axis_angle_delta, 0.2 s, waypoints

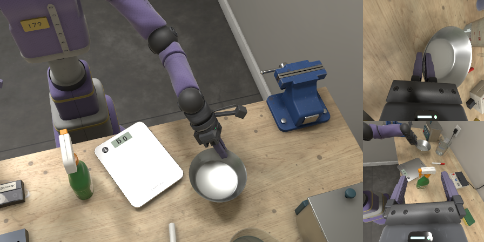R 336 -116 351, 34 89 -32, 91 -23 34, 68. L 471 376 85, 55 38 -74, 81 -46 36, 5. Camera 871 113 1037, -47 16 -87, 27 96 3

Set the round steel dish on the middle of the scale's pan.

right position: 0.0 0.0 0.0; rotation: 0.40 -0.66 -0.63 0.1
left position: -1.9 -4.6 0.1; rotation: -0.06 -0.01 -1.00 9.0; gripper: 0.0
